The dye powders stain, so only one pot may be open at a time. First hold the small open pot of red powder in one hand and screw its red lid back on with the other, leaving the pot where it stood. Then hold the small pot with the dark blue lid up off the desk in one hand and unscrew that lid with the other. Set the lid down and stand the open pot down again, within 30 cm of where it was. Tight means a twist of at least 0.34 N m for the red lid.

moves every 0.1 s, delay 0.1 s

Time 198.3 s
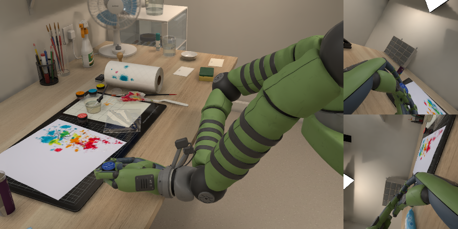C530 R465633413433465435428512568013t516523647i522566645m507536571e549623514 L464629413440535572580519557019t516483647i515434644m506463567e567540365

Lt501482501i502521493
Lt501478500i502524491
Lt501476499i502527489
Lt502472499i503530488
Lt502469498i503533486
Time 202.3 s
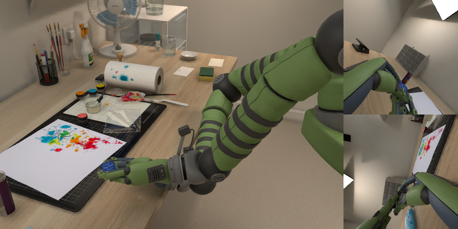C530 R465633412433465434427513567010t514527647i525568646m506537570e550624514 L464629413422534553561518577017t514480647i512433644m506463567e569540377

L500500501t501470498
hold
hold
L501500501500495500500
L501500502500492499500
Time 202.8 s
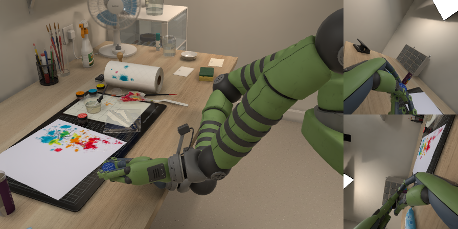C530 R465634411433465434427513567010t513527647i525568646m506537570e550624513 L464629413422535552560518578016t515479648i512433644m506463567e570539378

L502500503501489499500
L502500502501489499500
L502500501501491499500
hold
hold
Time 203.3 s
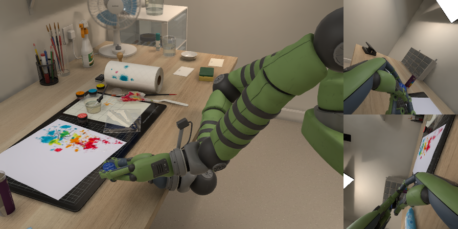C530 R465633411433465434427513567010t513527647i525568646m506537570e550624513 L464629414417535543550517585016t515479648i512433644m506463567e570540382

hold
hold
Rt504526497i493465484m501500497 L501501500500503500500t499477499i505531488m501501499
Rt504522498i493469487 L500501499499507501500t499482499i505527490
Rt503519499i495471488 L500501499499510501500t499485499i505525491
Rt501519499i501473490 L501500498499511501500t499487499i505523492
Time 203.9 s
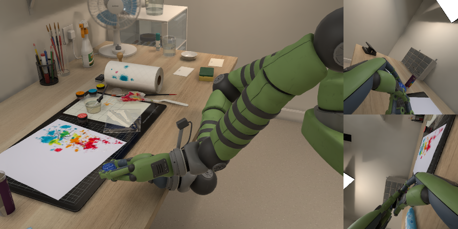C530 R465633411433465434427512567012t515525647i516568646m506537570e549624513 L464629414417535544552517584016t514479648i513432645m506463567e570540381

Rt499518499i501475490 L501500499500508500500t499488500i503520494
Rt499517500i502476492 L501500499500505500500t499492500i501512496
Rt498517499i502478492 Lt499496500i499503499
Rt501517500 Lt499505500i498492502m500501500
Ri502479493 Lt499506500i499491502
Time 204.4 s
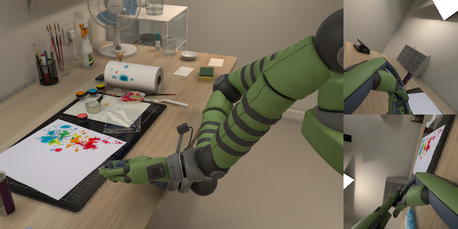C530 R465633411433465435427512568015t514522647i515566645m506537569e550625513 L464629414422535552560518578010t516476647i516441642m507462566e570540378

Rt501514500i502481494m501500497 Lt499505500i500494501
Rt500509500i501487496 Lt499504500i500496500
Rt500507500i501488497 Lt499507499i500494500m500501502
Rm500500497 Lt499511499i500494500m500503505
Lt499509498m500504507
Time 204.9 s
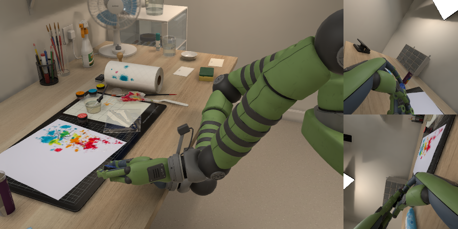C530 R465633411433465434427512568016t516521647i515566645m507536569e549624513 L464630414422535552560518578021t516483648i515431644m506463567e570540378

Ri501489497 Lt499506499m500502508
L501499499501501501500t499501499i500500499
L501499497503506502500
L501500494505512503500m501500503
L500500491507517504500m501500504
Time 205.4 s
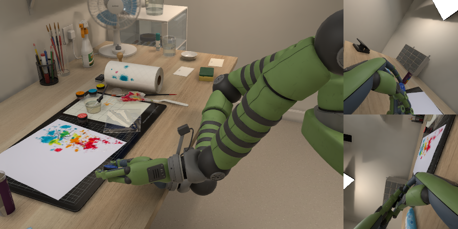C530 R465633411433465434427512568016t516520647i515566645m506536568e549624513 L464629414423534554561518577032t516493646i515426644m506466575e569540377

L500500491507519504500
L500500493505514503500t499500500m500500505
Rt499510500i501487496 L501500496503508501500m500500506
Rt500511501i501485496 Lm500500507
Rt501513500i502484495 Lm500500507
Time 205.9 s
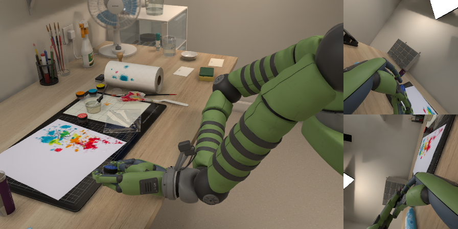C530 R465633411433465434427512568016t515520647i515566645m506537568e549624513 L464629412434526571575515564032t516493646i515426644m507466577e566542367

Rt501515500i502482494 Lm500501507
Rt501516500i502480493
Rt501517500
hold
hold
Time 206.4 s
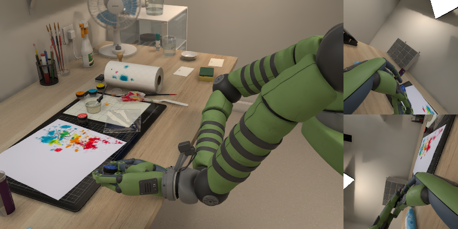C530 R465633411433465434427512568015t514522647i515566645m506537568e549624513 L464629412435526571576515564032t516493646i515426644m506467583e566542366

hold
Lm500500502
hold
L503496501498499499500
L507490502495498496500m501501501
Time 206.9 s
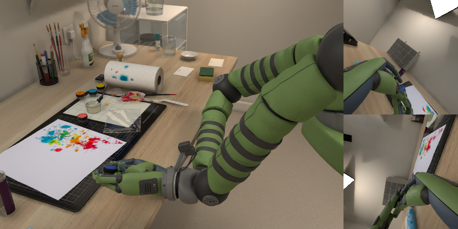C530 R465633411433465434427512568015t514522647i515566645m506537568e549624513 L464629412435526571576515564032t516493646i515426644m506467583e566542366

L510485504493496494500
Rt501514500i502482494 L512483506491496493500m501501500e514469518
Rt500508500i501487496 L512488508491495493500m500500499
Rt499507500i501488496 L512494510491496493500
Ri501488497 L509499508493496494500m500500499
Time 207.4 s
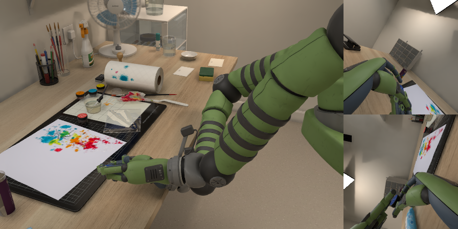C530 R465633411433465434427512568016t516521647i515566645m506537568e549624513 L468625413434538565574515566032t517493646i515426644m507467582e571532371

L505503503
Ri501489497 L501503498
L499503495
L498502494
L499502495
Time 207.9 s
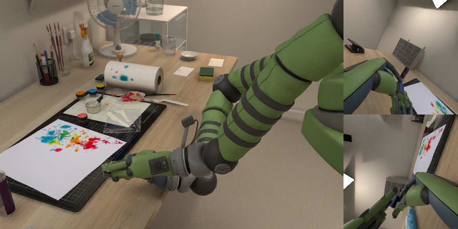C530 R465633411433465434427512568016t516520647i514566645m506537568e549624513 L469626415434545560572516567032t516493646i515426644m507466582e573530375

L498500494
L497498493
L495498491
L494501491i500500501
L493505494
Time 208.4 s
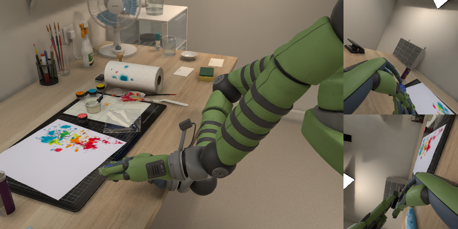C530 R465633411433465434427512568016t516520647i514566645m506537568e549624513 L468627412434545560572516567032t516493646i515426643m507466582e572530374

L492509500
L494508504
Li500500499
hold
Rt498509500i502488496
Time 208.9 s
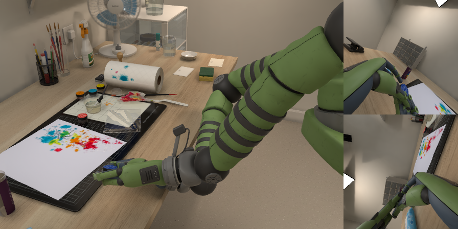C530 R465633411433465434427512568016t516520647i514566645m506537568e549624513 L464630412434545560572516567032t516493646i515426644m507466582e570534373

hold
Lt498499500
hold
hold
Lt498499500
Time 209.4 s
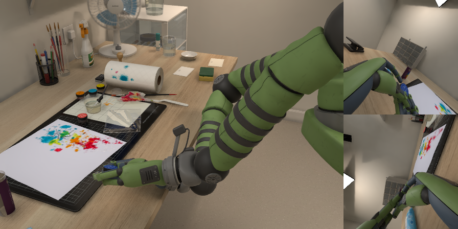C530 R465633411433465434427512568016t515520647i515566645m506537568e549624513 L464630412434545560572516567032t516493646i515426643m507466582e570534373

hold
L502499501499499502500t497499500
L503500502496496506500
L505501504493493510500
L504501504492491512500
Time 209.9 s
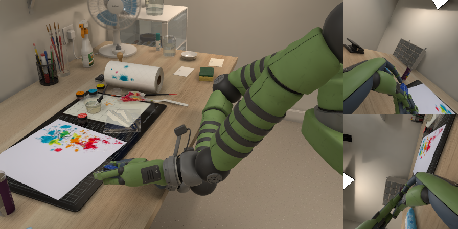C530 R465633411433465434427512568016t515520647i515566645m506537568e549624513 L465630412431544558570520568031t515492646i515426643m506466582e570535375

L504501503492491512500t499500500
L503500502492491512500
L503500502492491512500e503522527
L503500502491491513500t499500500
L502499502493492511500
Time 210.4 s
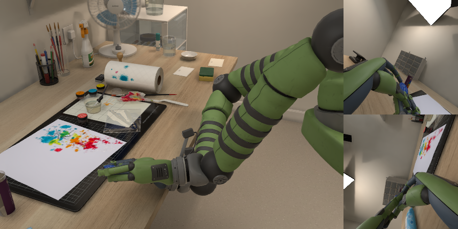C530 R465633411433465434427512568016t515520647i515566645m506537568e549624513 L465630413418537543556539573031t516493646i515426643m507466582e571542386

hold
hold
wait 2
Lt499498500i500502500
L500500500t499495500i500504500
hold
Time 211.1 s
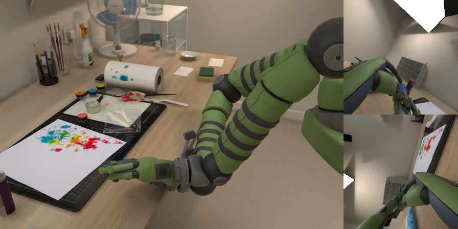C530 R465633411433465434427512568016t515520647i515566645m506537568e549624513 L465630413413533537549547574031t516492646i515426643m507466582e572547391

Lt499495500i500504500
Lt499495500i500504500
Lt499500500i500504500
Lt498497500i500503499m500501499
Lt499490501i501508498m500501496
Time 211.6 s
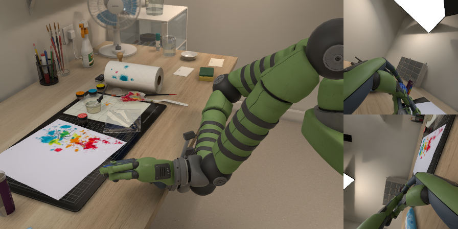C530 R465633411433465434427512568016t515520647i515566645m506537568e549624513 L465630413413533537549547574024t517488646i515431644m507465581e572547391

Lt499482501i501514496
Lt499482501i501515496m500500496
Lt499483500i501517495m500500496
Rt500508501 Lt499491500i501512497m500500496
Lt499496500i501508498m501500496
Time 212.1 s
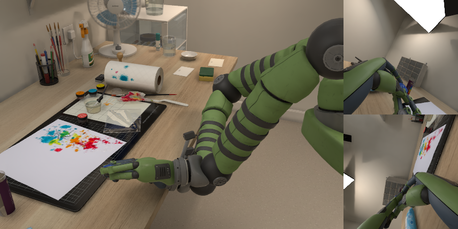C530 R465633411433465434427512568016t515520647i515566644m506537568e549624513 L465630413413533537549547574019t517483647i515432643m506465578e572547391

Lt498496500m501500496
Lm501500496
Lm500500496
hold
Lm500500496
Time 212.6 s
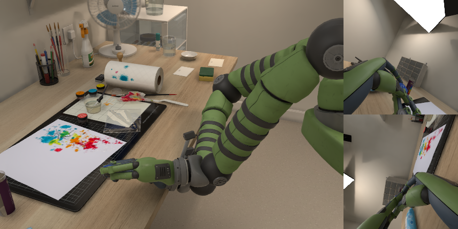C530 R465633411433465434427512568016t516520647i515566644m506536568e549624513 L465630413413533537549547574021t516484647i515432644m507464575e572547391

Rt499506500i500492498m500500499
Rt500502500i500497499 Lm500500496
Rt500499500i500501500m500500499
Rt500499500i501501500m500500499 Lm500500496
Rt500498500i501501500
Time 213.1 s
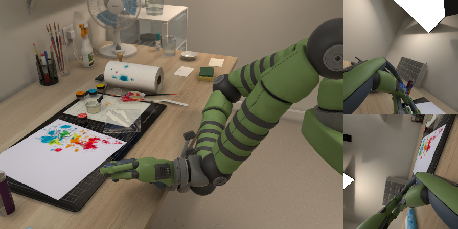C530 R465633411433465434427512568017t516519647i515567645m506536568e549624513 L465630413413533537549547574021t516484647i515432644m506464571e572547391

Rt499497500i500502500 Lm501499496
Rt500493500i500505500m500499502
Rt499491499i500506499m501497505
Rt499492499i500504499m501499504
Rm501499510
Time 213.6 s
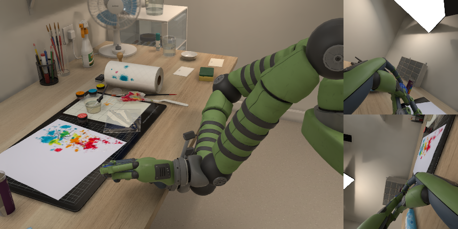C530 R465633411433465434427512568025t516513647i515572644m506535569e549624513 L465630413413533537549547574021t516484647i515432644m507463569e572547391

L501498499500501500500
R501498500502500501500 L501498499504505499500
R501498501503500501500m500499505 L500498497508510498500
R501498501504501501500i500499500 L500498496512514496500
R501499501504501501500m500500503 L499498496513516496500t500494501i501509498m500501498
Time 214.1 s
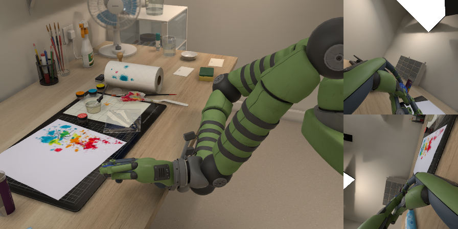C530 R465633411433466434427511568031t516508646i515574644m507534577e549624513 L465630413415532542552544573021t516484647i515432644m507463568e571546389

R501498501504501501500 L499498496514516496500t500492500i501511497
R500498501505501501500t498500500 L499499497514516496500t500490501i501513497
R500498501505500501500 L499499496514516496500t500488500i501514496
R501498501504500501500 L499500497513515495500t500486501i501515496
L500500497509511497500t500485500i501517494
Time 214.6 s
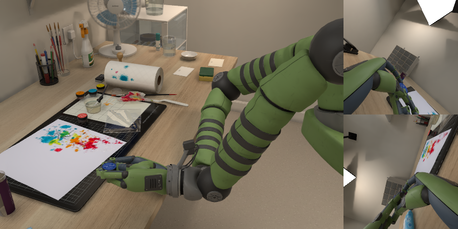C530 R465633412433469433428505569030t515509646i515573644m506534578e549622514 L464630413429526565570526566020t516483647i516432644m507464568e568544377

R502498500501500500500
Rt500499499 L501499499502503500500
hold
R501499500500500500500
Rt500498499
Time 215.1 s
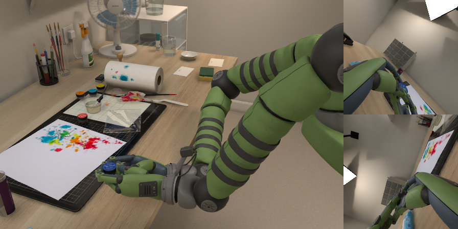C530 R465633412433471432428504570030t514509646i515573644m506535578e548621515 L465630413436523574577519561019t517482647i515433644m507464567e567544372

hold
Lt499489501i501514496
Lt499492501i501512497
Rt500497499
Lt499492500
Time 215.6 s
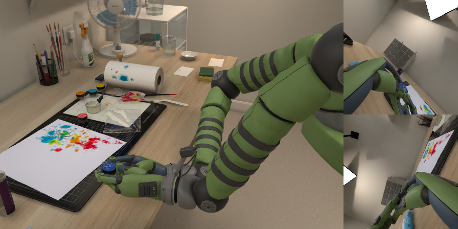C530 R465633412433471432428503570030t515509646i515573644m506535578e548621515 L465630413437523574577519561019t516482647i515433644m507464568e567544372

hold
Lt499490500i501513496
Lt499488500i501514495
Lt500486500i502516495
Rt500497499 Lt500485500
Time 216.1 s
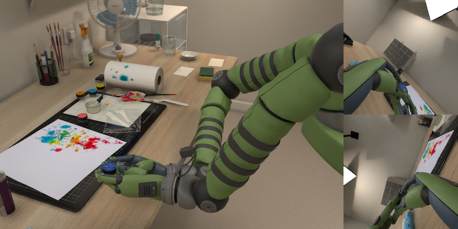C530 R465633412433471432428503570030t515509646i515573644m506535578e548621515 L465630413437523574577519561020t516483647i515433644m507464567e567544372

hold
hold
R501498500500500501500
R500498500500501502500t500501500i500498500m500499503
R500498500499501502500t500505500i500495500
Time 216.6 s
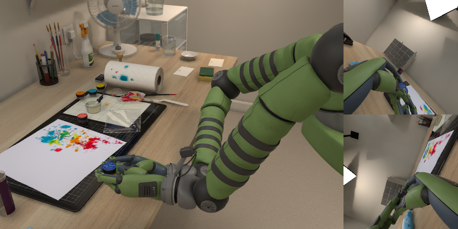C530 R465633412433471432428503570031t515508646i515573644m506535578e548621515 L465630413437523574577519561019t516483647i516433644m507464567e567544372

hold
Rt500505500i500495500 Lt499491500i500512496m500500498
Rt499505500i500495500
Rt499505500i500499500
Rt499505500i500501500 Lt500488501i502514496
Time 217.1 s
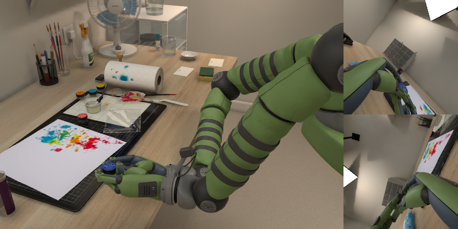C530 R464633412433469433429503570023t515513646i515567644m506535579e548622514 L465630413437523574577519560020t516483647i515433644m506463567e567544372

Rt499505500 Lt500489501i502512497
Rt499505500 Lt499491501i501511497
Rt499505500 L501498500
Rt499502500i500497499 Lt499494500i500510497
Rt500508501i501491498m501498499 Lt499496500i501507498
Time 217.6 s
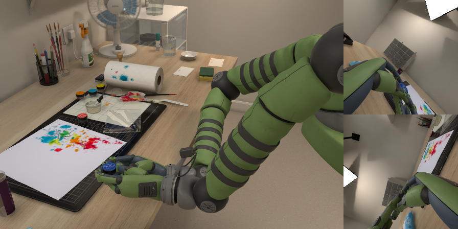C530 R464633412433469433429503570020t516517647i515569644m506535580e548622514 L465630413437523574577519560020t516483647i515433644m506463567e567545372

Rt500509501i501490498m501500496
Rt499510501i501491498
Rt498510500i500491497m500500496
Ri500490497m500500496 Lt500491501i501511497m501501500
L501499499500499500500t500486500i501515495
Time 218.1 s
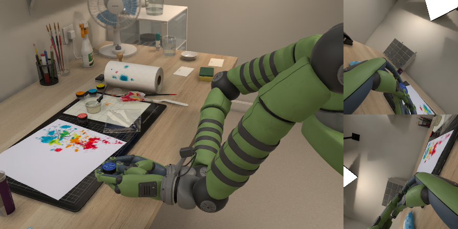C530 R464633412433469433429503570016t516520647i515566644m506535578e548622514 L465630413437523574577519560021t516484647i515432644m506463567e567545372

Rt499510500i501489497m500500496 L501499500
Rm500500496 L501498500500498500500t499486500i501516495m500500499
Rt500511500 L501498501
Ri501488497m501500496 L501498501500498500500
Rm501500496 L501499501500497500500
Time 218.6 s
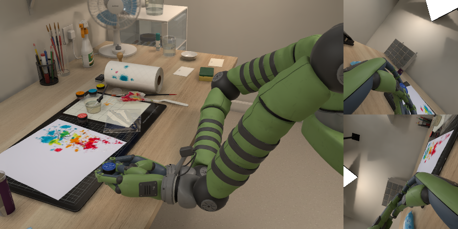C530 R464633412433469433429503570016t516520647i515566644m506536574e548622514 L464630413436523573577519562019t516483647i515433644m507463567e567544372

Rt499511500i501487496 L501499501
Rm500500496 L501499501500497501500
Rt499511500i502486496 L500498501500497501500
L500498501500497501500
Rt499512500i502485495m500501496 L500498501500497500500e502500507
